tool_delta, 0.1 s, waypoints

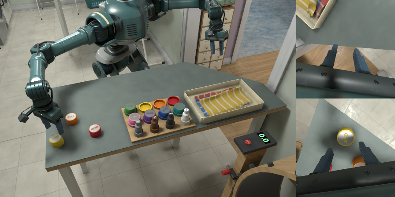R -402 733 637, 0 100 0, -89 0 46, 64. L 357 679 1114, 18 97 -17, -70 25 67, 39. Base. Camera 822, -2 67 74, 100 2 0

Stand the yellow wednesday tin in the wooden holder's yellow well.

R506503501500501500500 L500500500 B500500500
